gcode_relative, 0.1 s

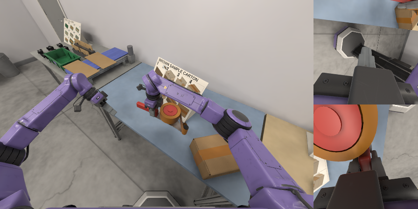R 526 17 178, -1 0 -100, -89 46 0, 26. L 501 227 205, -21 -61 -76, -52 -59 62, 0. Base. Head 0 49. Camera 130 2 692, 66 0 -75, 0 -100 0

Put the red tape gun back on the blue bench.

T1 G91 G1 X0.0 Y0.0 Z0.0 A0.0 B0.0 C0.0 S0.4
